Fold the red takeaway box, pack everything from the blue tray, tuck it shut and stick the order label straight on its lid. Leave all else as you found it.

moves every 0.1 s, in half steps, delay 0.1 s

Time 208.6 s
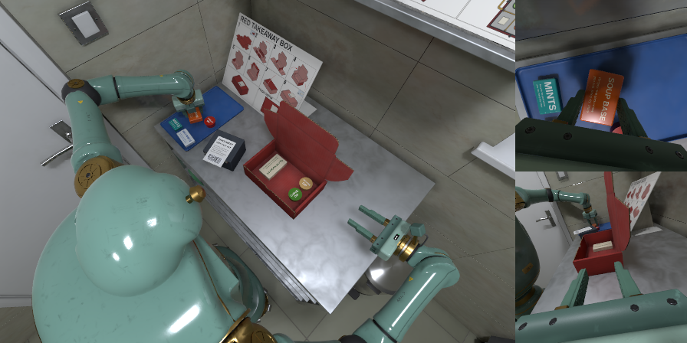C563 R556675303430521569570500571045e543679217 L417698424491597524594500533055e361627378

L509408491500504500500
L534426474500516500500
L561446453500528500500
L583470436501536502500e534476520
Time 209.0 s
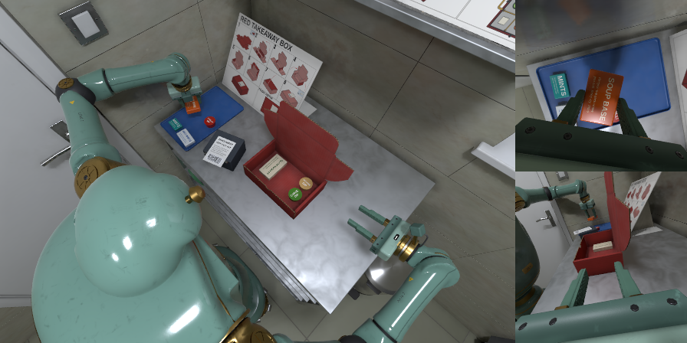C563 R556675303430521569570500571045e543679217 L421682420494597525597500526055e359624377

L593488428500540500500e546474520
L595498424500542500500e554476523
L593500424497542499500e558480523
L593500424497542499500e569478521
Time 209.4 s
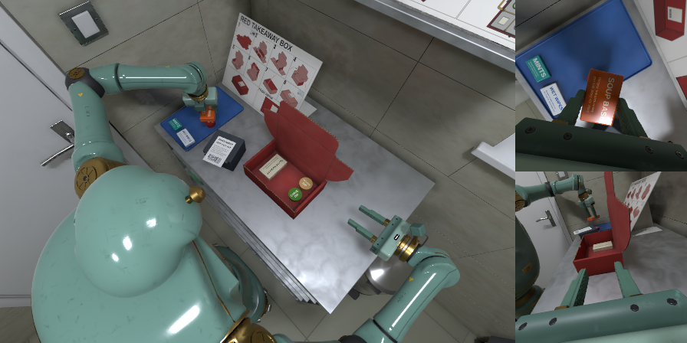C563 R556675303430521569570500571045e543678217 L441679406500596527600501497055e368619381

L594498425499542498500
L595498424499544498500
L596498422499544498500
L596500422499540498500
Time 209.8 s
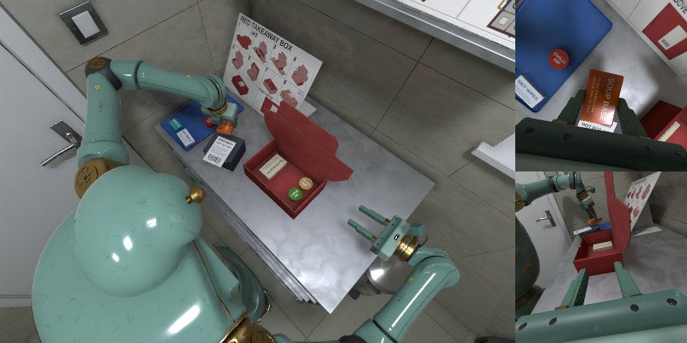C563 R556675303430521569570500571045e543679217 L460679391508597525594501467055e383615385

L594500423499536498500
L595502424499534498500
L595502424499530498500
L595504424499528498500
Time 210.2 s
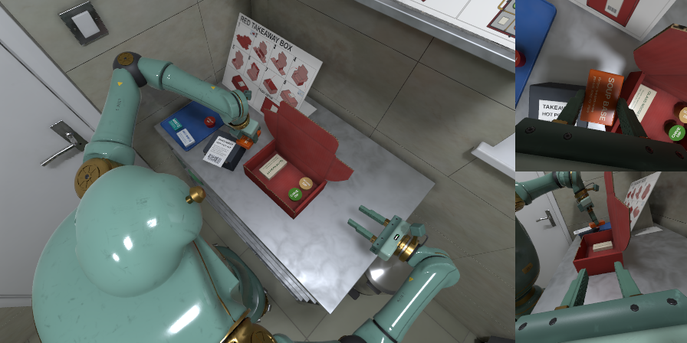C563 R556675303430521569570500571045e543679217 L480680375514597522583501444055e403613386

L594506425499526498500
L578524439499522498500
L557544455499516498500
L532562475501510497500
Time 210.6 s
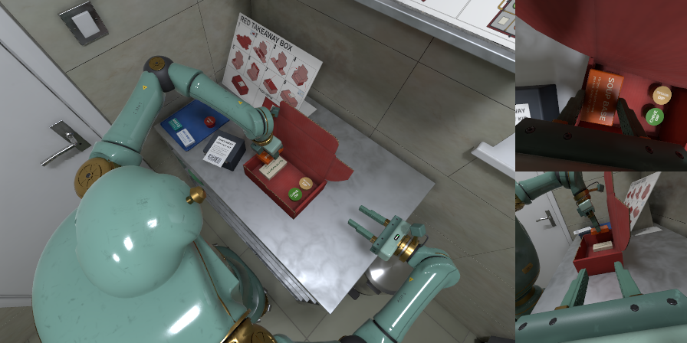C563 R556675303430521569570500571045e543679217 L498684361517597519572501431055e424614383

L511568491
L501558497
L498540501
L498520501
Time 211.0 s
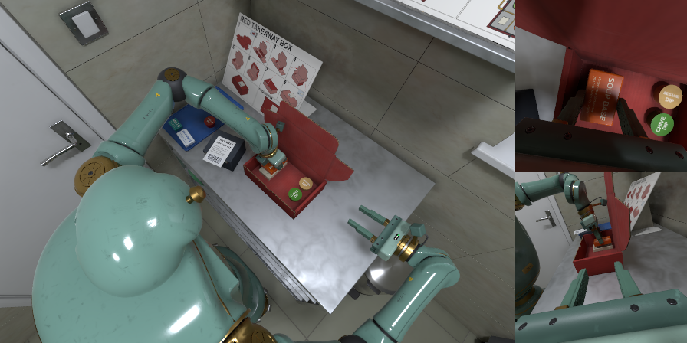C563 R556675303430521569570500571045e543679217 L501696359518597518570500429055e430622382

hold
hold
hold
L500500500500500500510
L500500500500500500508
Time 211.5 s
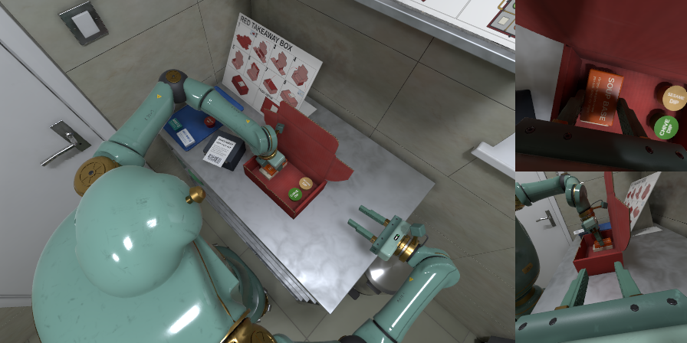C563 R556675303430521569570500571045e543679217 L501698359518597518570500429055e430624382

hold
hold
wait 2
L500494500
L500462500
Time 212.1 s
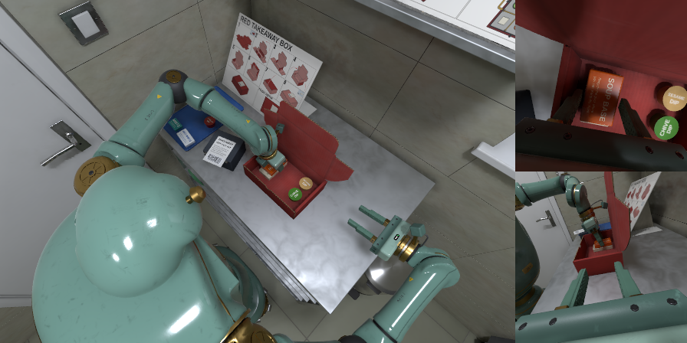C563 R556675303430521569570500571045e543679217 L501698360518597518570500429063e430624382

L495430503
L477418517
L456428536
L432456558
